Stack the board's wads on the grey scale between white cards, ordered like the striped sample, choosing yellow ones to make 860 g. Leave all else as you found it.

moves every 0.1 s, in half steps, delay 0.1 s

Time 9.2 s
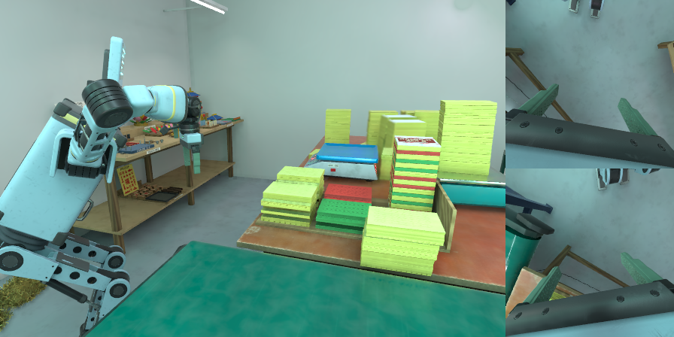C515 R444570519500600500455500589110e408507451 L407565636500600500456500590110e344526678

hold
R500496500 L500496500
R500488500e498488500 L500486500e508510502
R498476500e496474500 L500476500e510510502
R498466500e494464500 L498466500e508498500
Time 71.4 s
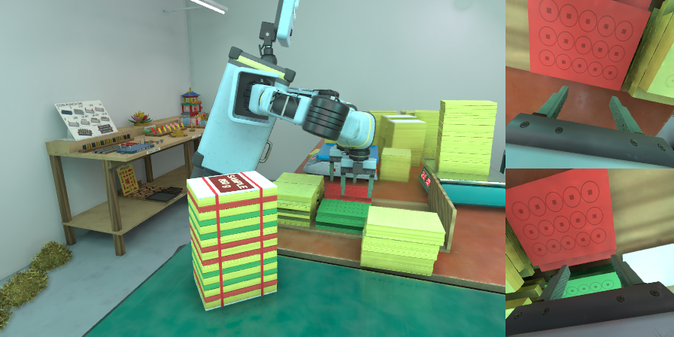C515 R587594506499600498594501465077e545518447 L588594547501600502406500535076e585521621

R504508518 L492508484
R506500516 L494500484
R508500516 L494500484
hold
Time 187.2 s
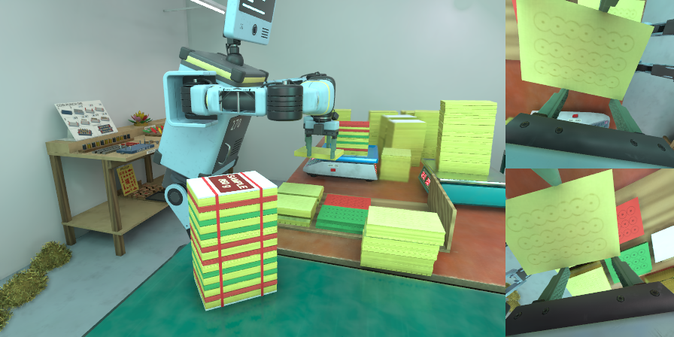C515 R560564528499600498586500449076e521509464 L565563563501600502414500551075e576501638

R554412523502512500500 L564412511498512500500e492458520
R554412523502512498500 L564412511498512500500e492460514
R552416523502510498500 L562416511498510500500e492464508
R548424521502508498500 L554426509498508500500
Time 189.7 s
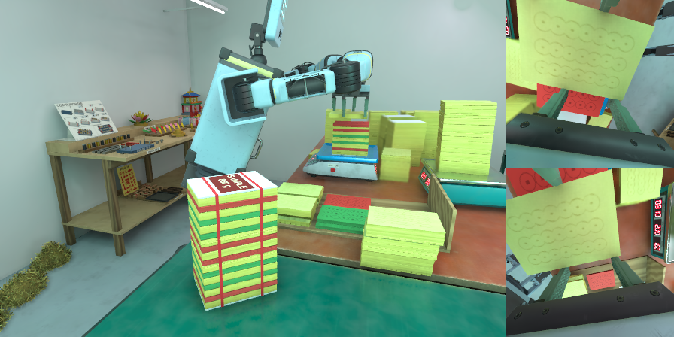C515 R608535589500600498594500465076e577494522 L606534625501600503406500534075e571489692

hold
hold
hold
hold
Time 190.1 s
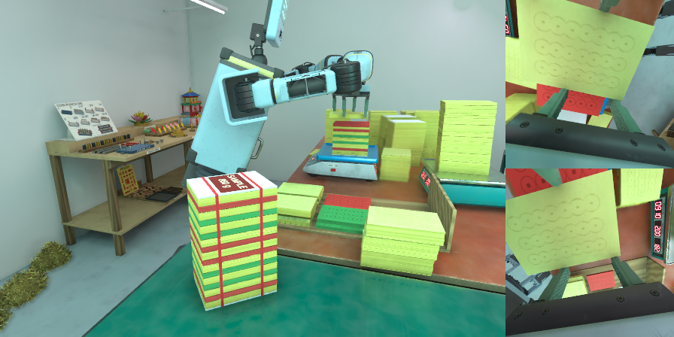C515 R608535590499600498594500466076e577494523 L606535626501600502406500534075e571489692

hold
hold
hold
R513500534 L514500524
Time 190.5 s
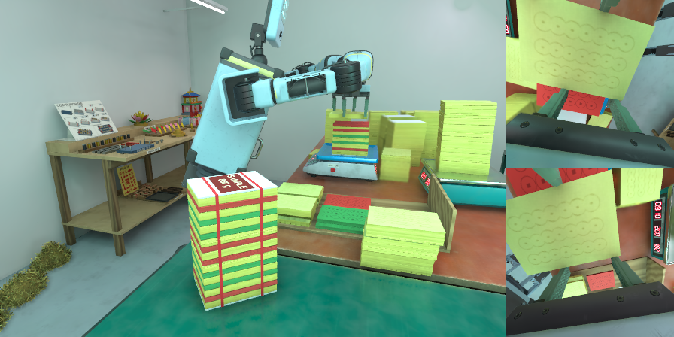C515 R608535590499600498594500466076e577494523 L606535626501600502406500534075e571489692

R529502565 L531502555
R536510581 L539510573
R536516579 L539518571
R529526561 L529526553
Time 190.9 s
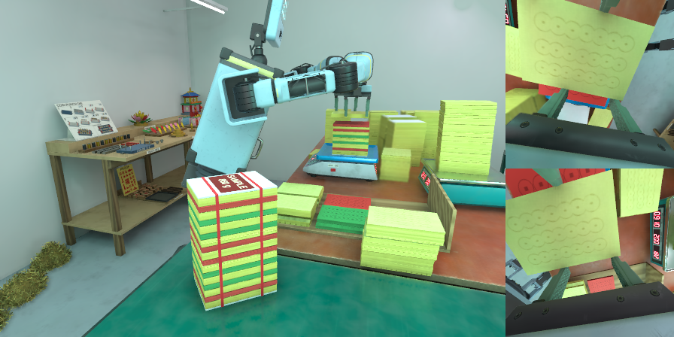C515 R614536601499600498594500466076e578494535 L612536636501600502406500534075e568491698

R517532538 L517532530
R508532520 L508532512
R502524510 L504526504
R496514498 L502514506
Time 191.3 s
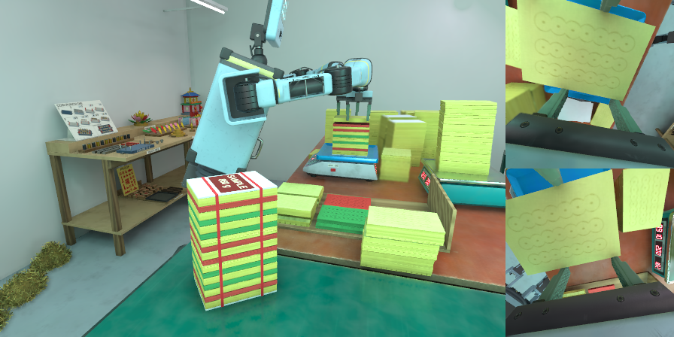C515 R618542609499600498594500466076e577497546 L616542645501600502406500534075e567495702

R494506490 L504504512
R494500482500502500500 L506500516
R494494482 L506494516
R496466490 L504466512
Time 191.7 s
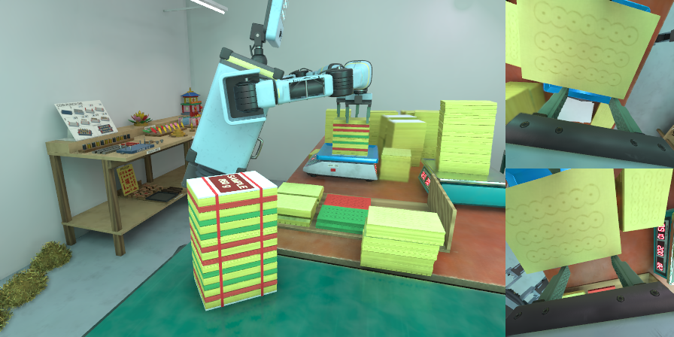C515 R617544607499600498594500465076e578498543 L617544647501600502406500534075e566496703

R500434494500498500500 L502434502
R500414486500494500500 L494414486500496500500e500452482
R503414468500492500500 L489412468500492500500
R503434438500488500500e493450452 L485434438500488500500
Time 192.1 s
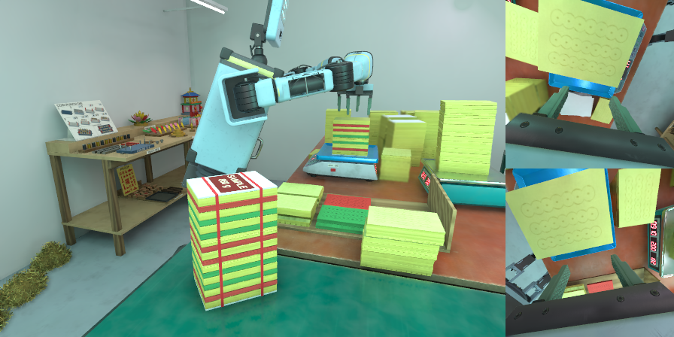C515 R617534605499600498594500466076e577492542 L618534648501600501406500534075e566490702

R504468412500486502500e496470420 L482468412500486502500
R502500400500486502500e498498404 L482500402502486502500
R502522400500486500500 L482522400500486500500
R500540406500488500500 L480540406500488500500
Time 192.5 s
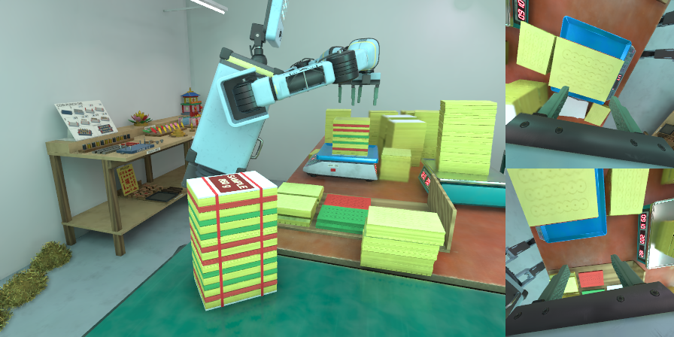C515 R617523587499600498597500476076e576486526 L614523630500600502403500524075e570484690

R500548412500488502500 L482548410500488500500
R500552414500488500500 L484552412500488500500
R500558416500490500500 L484558414498490500500
R500562418498490502500 L484562416498490500500
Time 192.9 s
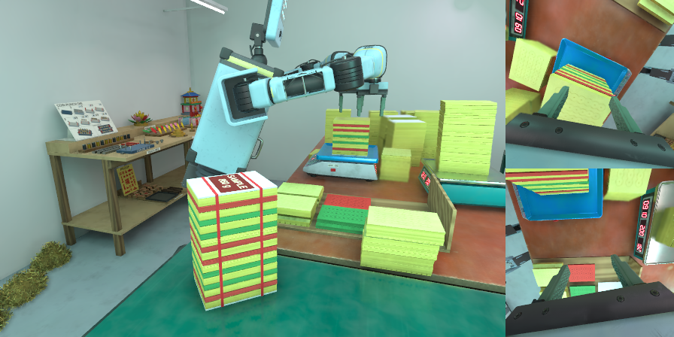C515 R617532570500600499599500485076e574492506 L610532612500600502401500515075e576487677

R500566422498490502500 L484566418500490500500
R500568424500490500500 L486568422500490500500
R500570426500490500500 L486570424500490498500e509530432
R501574430500490500500 L486574426498490498500e505530434
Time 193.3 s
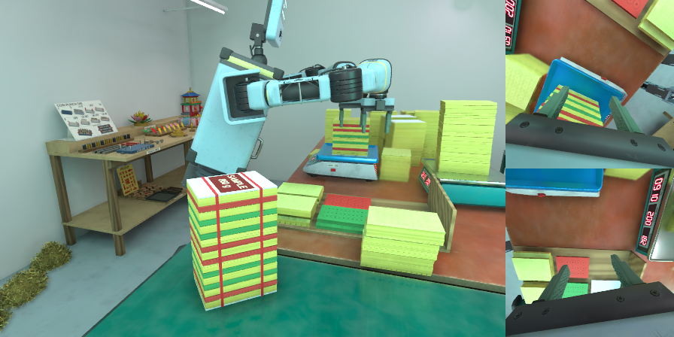C515 R617546552500600498600500492076e569501492 L606546593500600502400499508075e579494662

R501580434500490500500 L485578430498490500500
R501582440500490500500 L487582436500492500500
R501586446500490500500 L487586442500492500500
R503588456500490500500 L489588454498490500500
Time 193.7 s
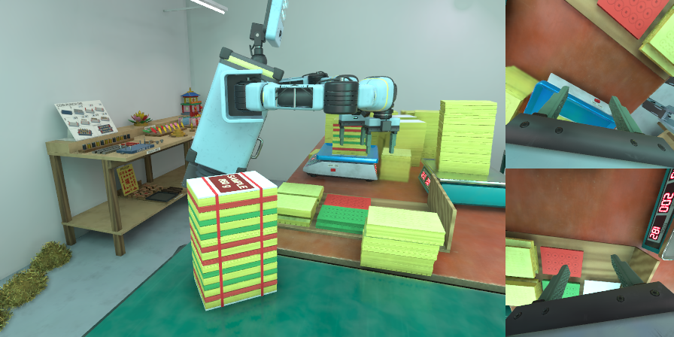C515 R617565535500600498600500501076e563509482 L603565576500600502400500499075e580502647

R503582470500492500500 L491582468498490500500
R502550488 L494548484
L498516496
R500498502 L500500500500500498500
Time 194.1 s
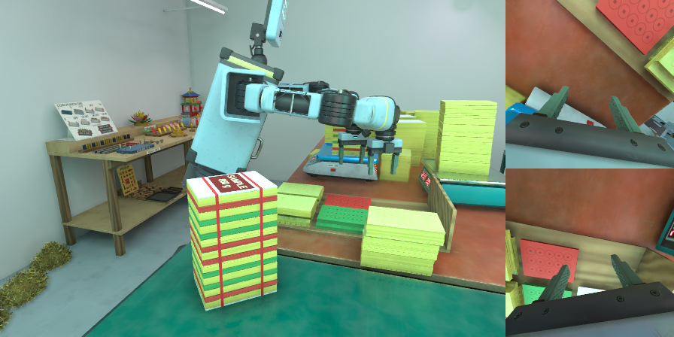C515 R617582528500600498600501507076e560516480 L601581568499600502400499493075e578512639

hold
hold
hold
R500500500 B500499496
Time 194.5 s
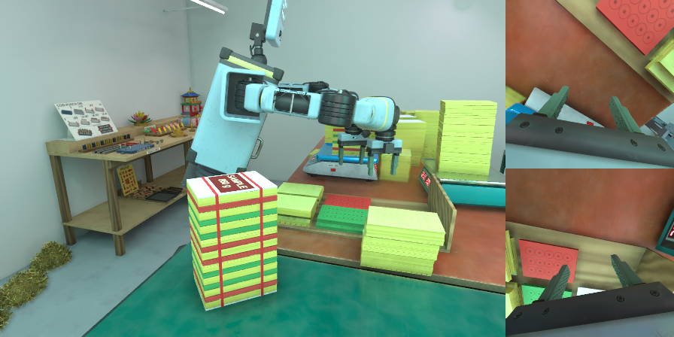C515 R617581528500600498600500507076e560516480 L601581568500600502400500493075e578512639

B499496485
B498492469
B498488455
B497484443
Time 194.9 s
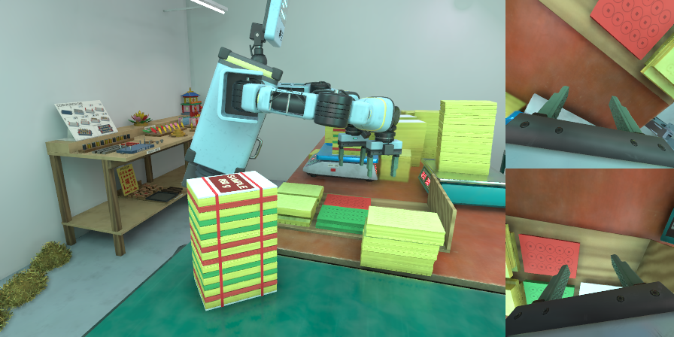C515 R614581521500600498600500502076e554516474 L599581561500600501400500498075e580512633

R500500498500498500500 B496482435
B496482433
B496482433
B496483439
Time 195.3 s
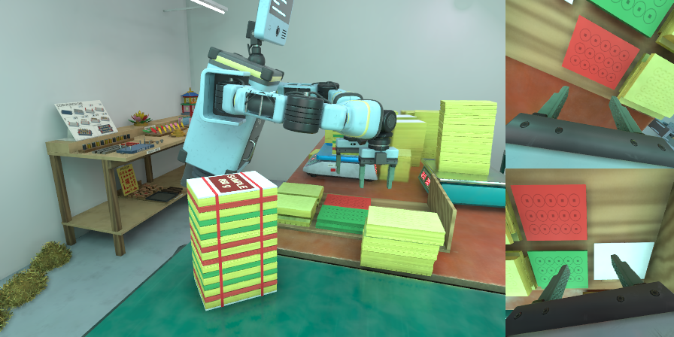C515 R595581490499600498599500484076e528516456 L589581532500600502401500517075e583512607

B497486449
B498490461
B499494477
hold
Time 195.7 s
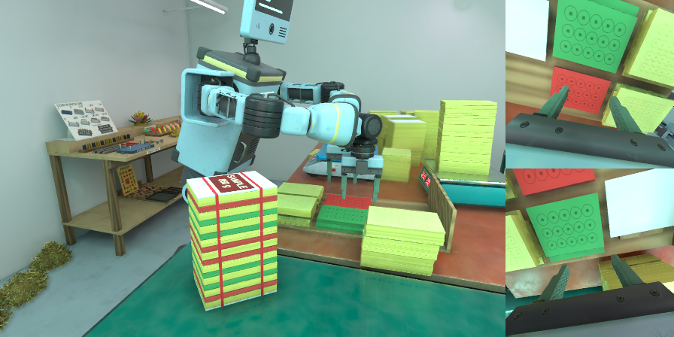C515 R575581467499600498595500468076e503516444 L575581510501600502405500532075e582512584

hold
L502500502
hold
hold
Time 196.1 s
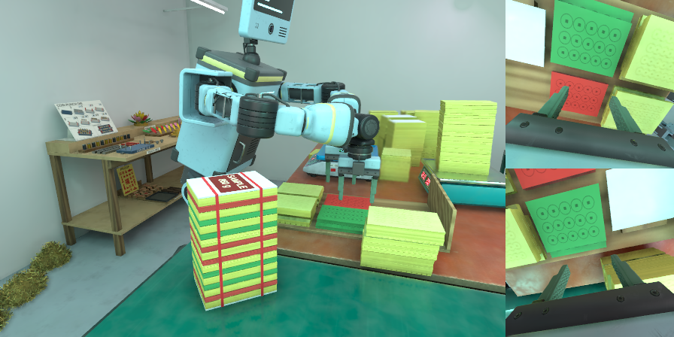C515 R574581466499600498594500467076e502516444 L575581509501600502406500533075e582512583

hold
hold
hold
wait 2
R496534500500502500500 L496534494500502500500
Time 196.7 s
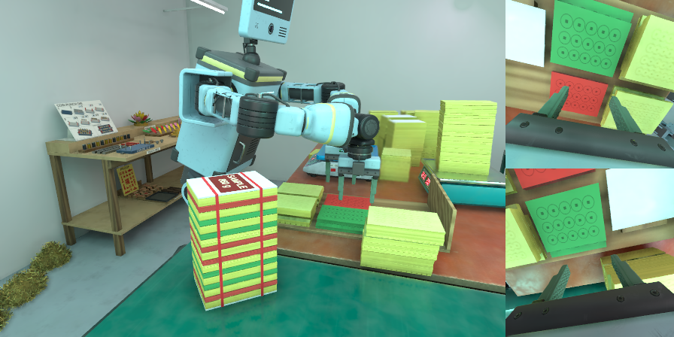C515 R574581465499600498594500467076e502516444 L575581508501600502406500533075e582512583

R492568502 L494568490500504500500
R492582502500502500500 L496582492
R498574500 L500574496
R500562500 L500562500
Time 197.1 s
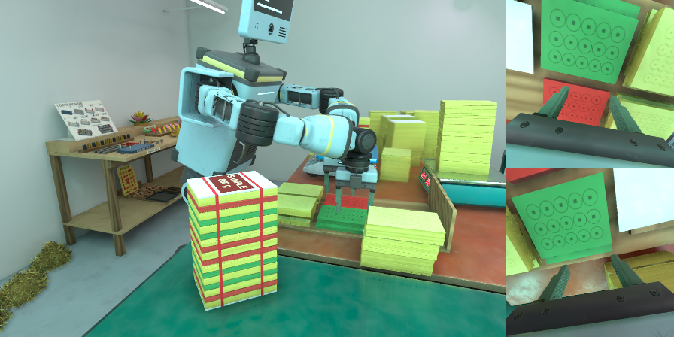C515 R573593465499600498594500466076e502522444 L574593507501600502406500535075e579519580

R502544502 L498542498
R504520510 L496522490
R506506518 L492506482
R506500518 L492500484
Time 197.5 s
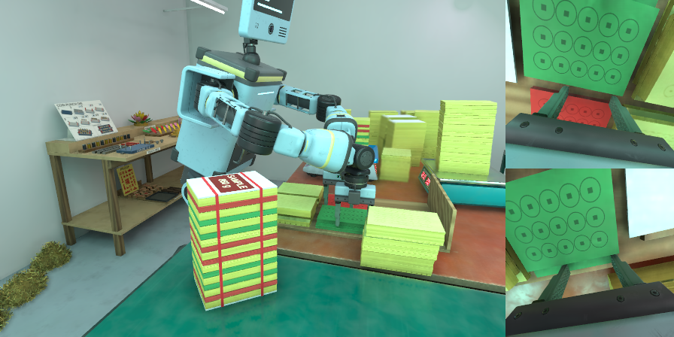C515 R573603466499600498594500465076e503526446 L573603506501600502406500535075e577525578

R506500516 L492498484
R506500516
R504496516 L494496490
R504482516504504498500 L498480494498506502500
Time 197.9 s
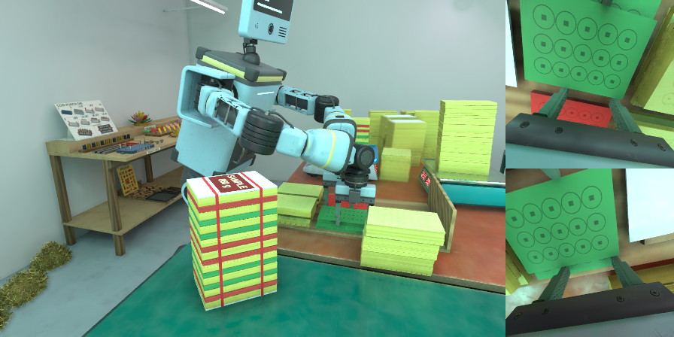C515 R573603468499600497594500465076e504527447 L573603504501600503406500534075e574525576

R504462518504506498500 L504460500498510502500
R507438530502510498500 L512438514496514502500
R511426544502516498500 L521426530496516502500
R515418556502516500500e522462506 L529418543498518502500
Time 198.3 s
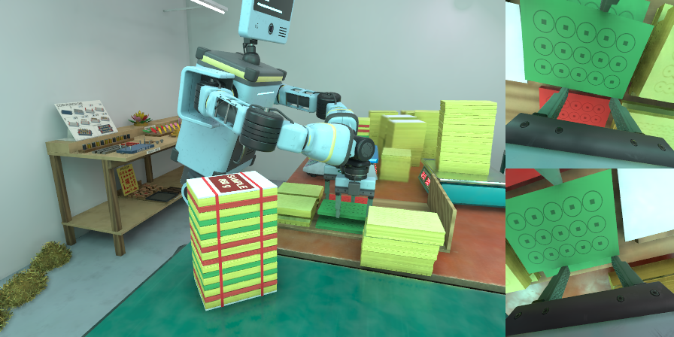C515 R574596470499600497592500461076e505524446 L575596506501600503408500539075e578520579

R517418558502516500500 L529418547498518502500
R519418560502516500500 L531416547498518500500
R519416560502514498500 L531416549498516500500
R519418562502512498500 L529418549498514502500
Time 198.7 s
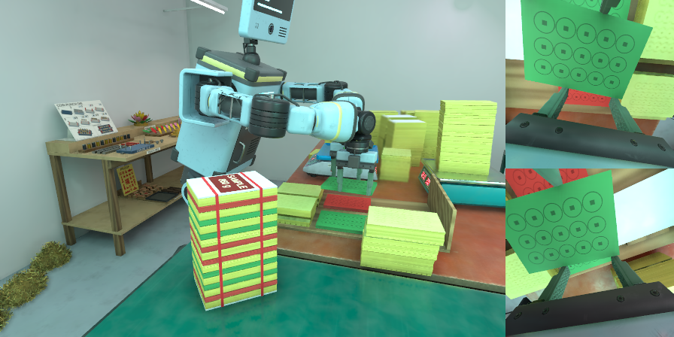C515 R577578482498600497587500450076e510516449 L582578517502600502413501550075e588509591

R521418564504512500500 L531418551500514502500
R523418564502514500500 L533418551500514502500
R523418562502512500500 L531418551498514502500
R521418562502512498500 L529418551498514500500
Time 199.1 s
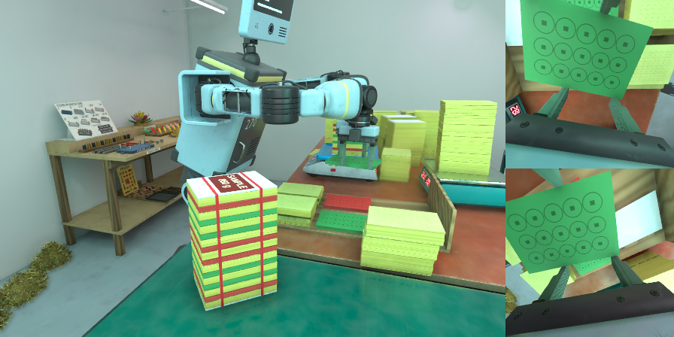C515 R581561494498600497582500442076e518509454 L589561528502600502418500558075e593500604

R521418564502510498500 L529418551498512500500e507454554
R523418564502510500500 L531418553500512502500
R525420565502510500500 L531418553500510502500
R523426562502508498500 L529424549498510502500
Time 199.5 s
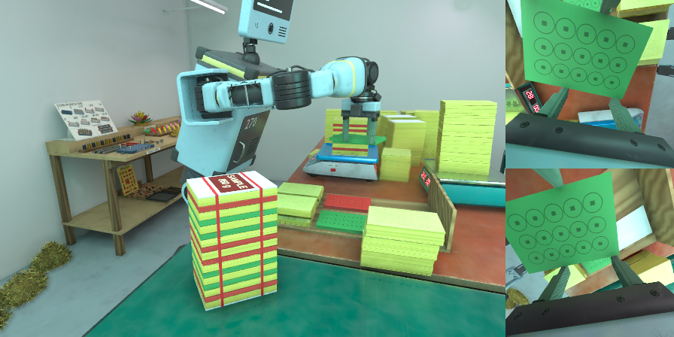C515 R586543506498600497577500436076e526500463 L597543540502600502424500564075e595491616

R521430556502506498500e525446549 L525430543498508500500
R511458536e511456530 L512456524
R504484516502502498500e506486512 L502484506
Re502500502
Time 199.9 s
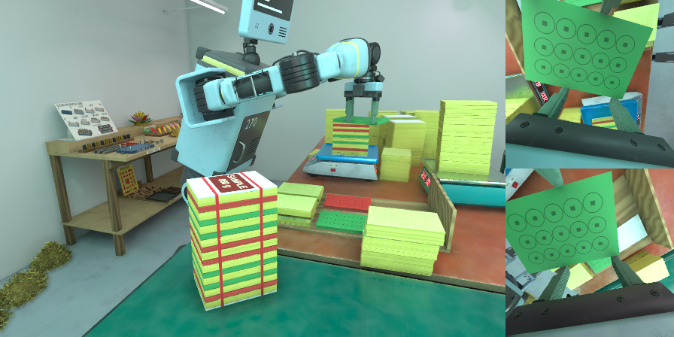C515 R590531517498600497573500432076e531490472 L602530550502600502427500568075e595485624

hold
hold
L496498498
B500502504
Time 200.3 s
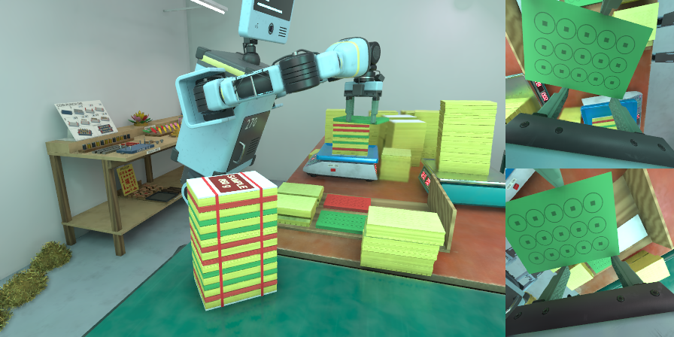C515 R590530517498600498573500432076e531490472 L602530549502600502427500568075e595485625

B499506515
B498512531
B496519546
B495524558
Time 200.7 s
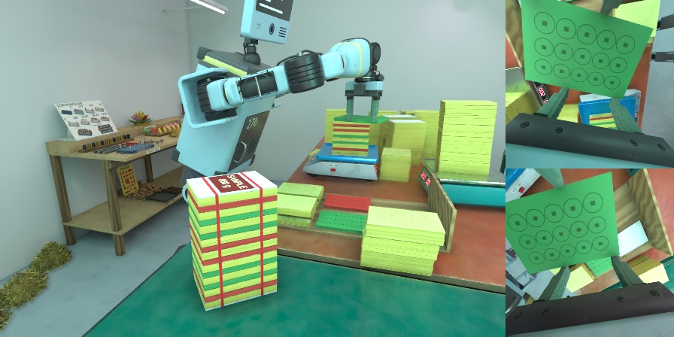C515 R593530524499600498576500435076e537490477 L604530557502600503424500565075e593485633

B495526565
B494527568
B494526566
B495523560
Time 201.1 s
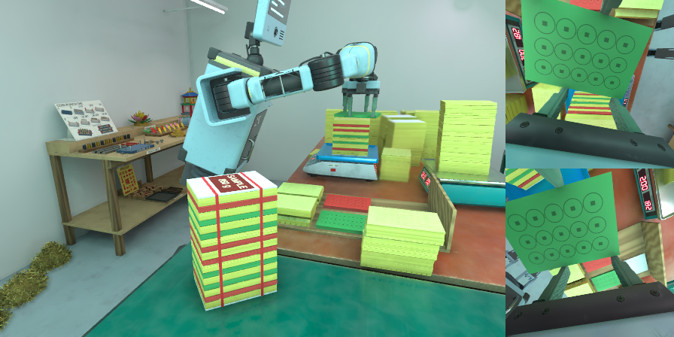C515 R604530559499600498587500451076e558490502 L608530594501600502413500549075e583485665

L496496494498502500500 B496520550
B497514536
B499508520
hold
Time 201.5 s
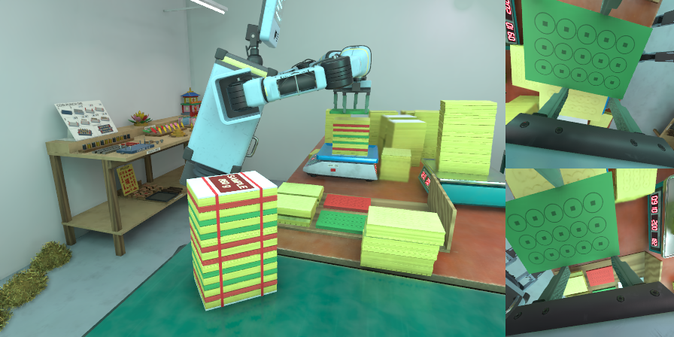C515 R607530586499600497593500464076e570490524 L606530621501600502407500536075e570485689

hold
hold
hold
hold
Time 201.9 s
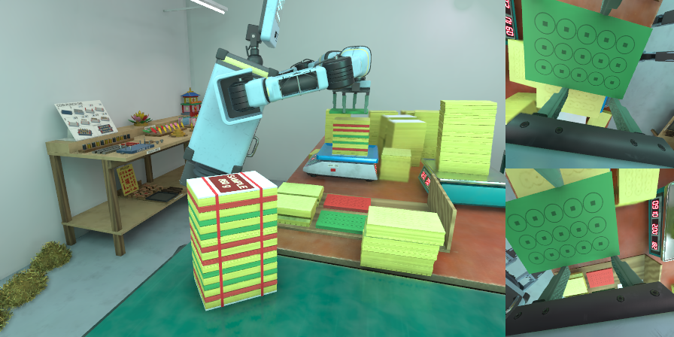C515 R608530589499600497594500466076e571490525 L606530624501600502406500534075e570485691

hold
R500498504
hold
hold
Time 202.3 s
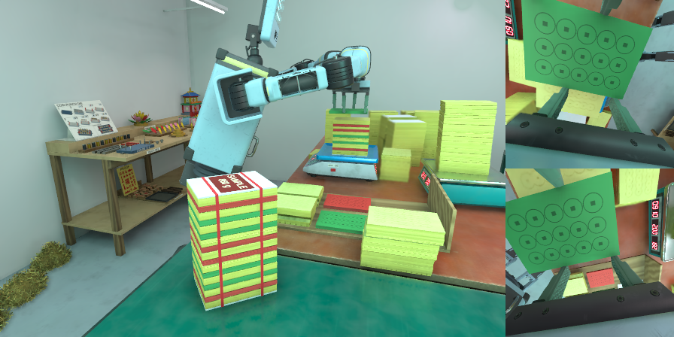C515 R607530589499600497594500466076e571490525 L606530625501600502406500534075e570485691

hold
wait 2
R515500534 L513502526
R531502567 L531504557
R538510583 L538510575
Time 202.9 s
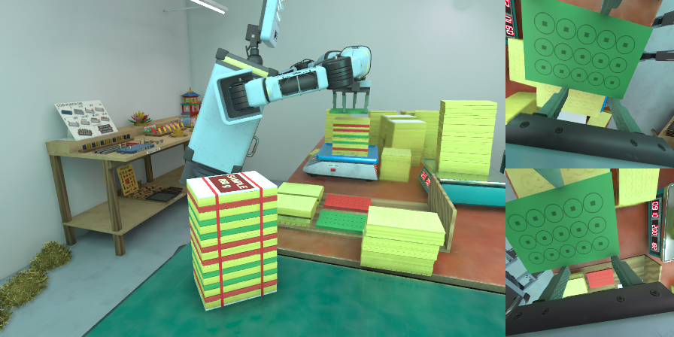C515 R608530590499600498594500466076e572490528 L606530625501600502406500534075e569486692

R538518581 L539518573
R529528563 L529528555
R519534540 L519534532
R510532522 L510532514
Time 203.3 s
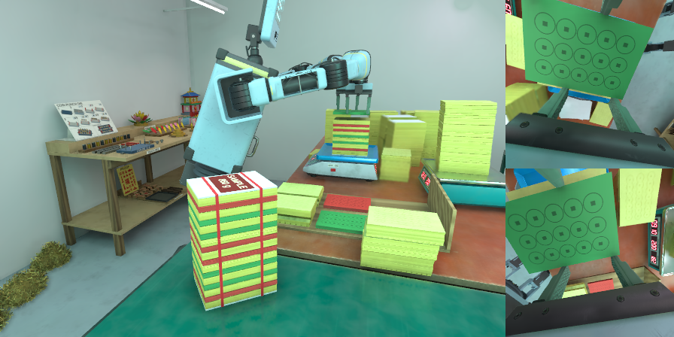C515 R617534607499600497594500466076e573492547 L615534642501600502406500534075e567490700

R502526510 L504524504
R496514498 L502514504
R494506490 L504504510
R494500482 L506500518
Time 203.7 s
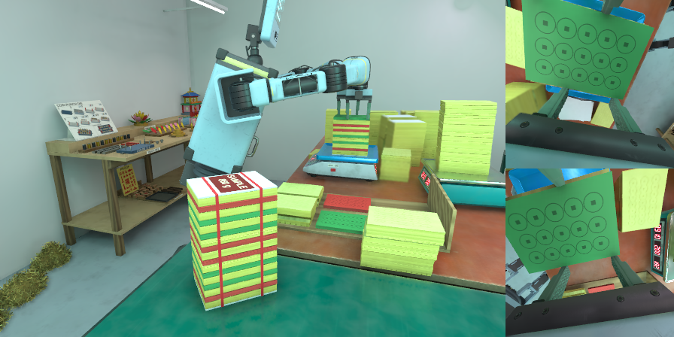C515 R618540609499600498594500466076e573495549 L617540644501600502406500535075e567493702

R494494482 L506494518
R494468488 L502468508
R492440488 L494438494
R479428470500498500500 L477428472500498500500e498458482
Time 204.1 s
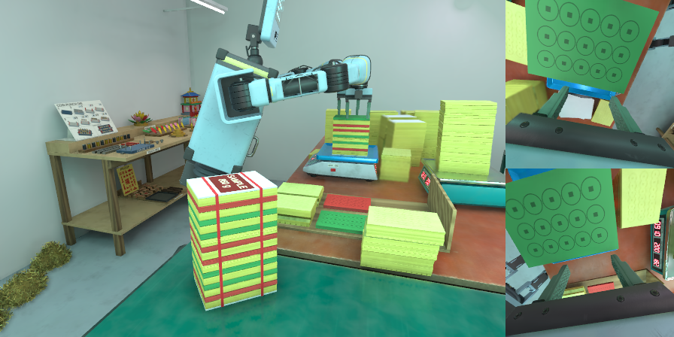C515 R616537606499600498594500466076e573494544 L618537648501600501406500534075e566492703

R465436447500496500500e489456438 L459438451
R453462429e486460414 L447462431502496500500
R446490421500498502500e484484400 L440490421
R444516417500496502500e484506400 L438516419500498502500
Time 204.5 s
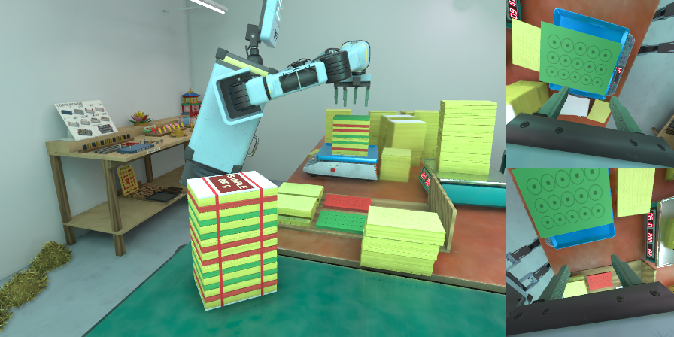C515 R609524596500600498595499468076e571485532 L610524638501600502405501533075e566484699

R444526419e478514400 L440524421498496500500
R444536421500498502500e474522403 L440534421
R446544423e472526413 L442544425500498502500
R448548425500498502500 L444546427500498502500
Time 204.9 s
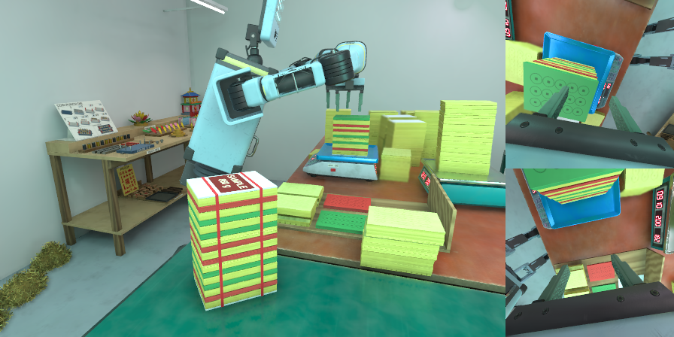C515 R598528580500600498595499470076e566487510 L598528622501600502405501531075e569483691

R450550427500496502500 L445548429
R449554429 L443554429500498500500
R451554429 L445554431
R451558429500498500500 L447558433500498502500
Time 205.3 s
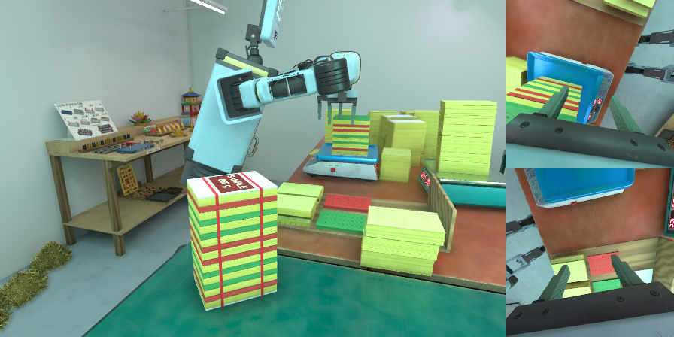C515 R585540562500600498596500472076e558494492 L584540604501600502404500529075e573486679

R451562433 L449562433498498502500
R453564435498498502500 L451564435498498500500
R455566435500496502500 L451568437
R457570437 L453568439500498500500e501530434
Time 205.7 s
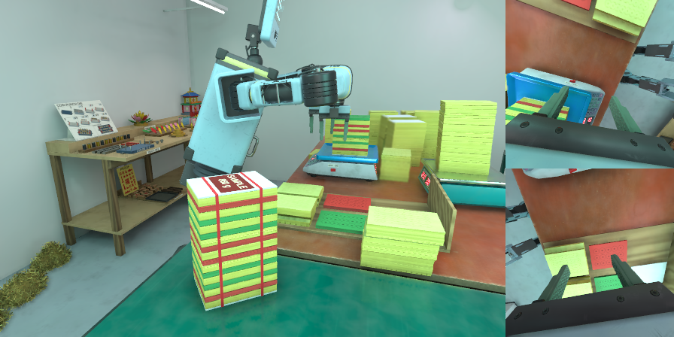C515 R574554547499600498596500473076e545502477 L573554589501600502404500527075e575492665

R459572441500498500500 L455570443e497530434
R461576445 L457576445500498500500
R465580451500498500500 L461580451498496500500
R473584459 L469584461
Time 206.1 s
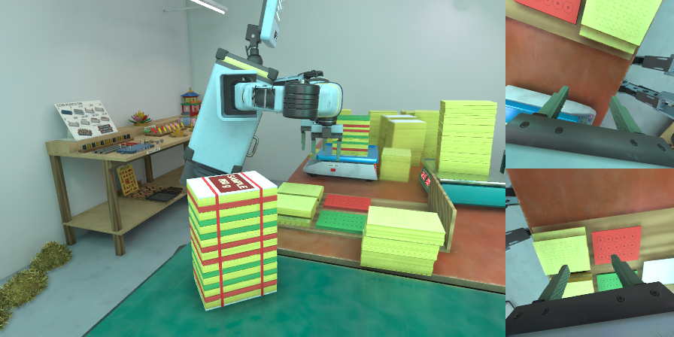C515 R565570534499600498597500475076e530510467 L563570577501600502403500526075e574500650

R481580472500498500500 L479580474
R490550486 L488548486
L496516496
hold
